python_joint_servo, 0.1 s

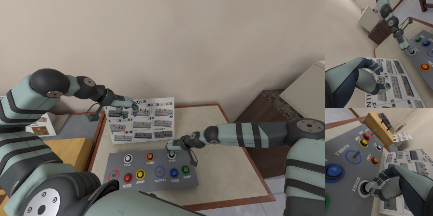R joints 102 22 54 118 20 3 -93, 342 29 907, 0 0 -100, -5 100 0, 16, tips 13 24 104, 20 52 105, 5 52 105, -8 37 47. L joints 103 80 115 133 78 -23 -76, 368 246 1132, 0 0 -100, -64 77 0, 34, tips 13 -16 105, 20 -62 106, 5 -62 106, -8 -34 55. Torso joints 789. Base. Head 16 49. Camera 129 23 1519, 63 18 -76, 28 -96 0
right.servo_j([1.773, 0.379, 0.950, 2.067, 0.350, 0.056, -1.631])
right.gripper.move(0.016)
right.move_thumb(0.013, 0.024, 0.104)
right.move_index(0.020, 0.052, 0.105)
right.move_middle(0.005, 0.052, 0.105)
right.move_ring(-0.008, 0.037, 0.047)
left.servo_j([1.798, 1.397, 2.010, 2.314, 1.357, -0.398, -1.332])
left.gripper.move(0.034)
left.move_thumb(0.013, -0.016, 0.105)
left.move_index(0.020, -0.062, 0.106)
left.move_middle(0.005, -0.062, 0.106)
left.move_ring(-0.008, -0.034, 0.055)
torso.move(0.789)
base.move(0.000, 0.000, 0.000)
head.move(0.280, 0.858)

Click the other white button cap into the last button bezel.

right.servo_j([1.757, 0.375, 0.941, 2.056, 0.341, 0.061, -1.646])
right.gripper.move(0.001)
right.move_thumb(0.014, 0.042, 0.098)
right.move_index(0.018, 0.044, 0.102)
right.move_middle(0.005, 0.043, 0.101)
left.move_index(0.020, -0.063, 0.106)
left.move_middle(0.005, -0.063, 0.106)
base.move(0.000, 0.000, -0.001)
head.move(0.277, 0.858)
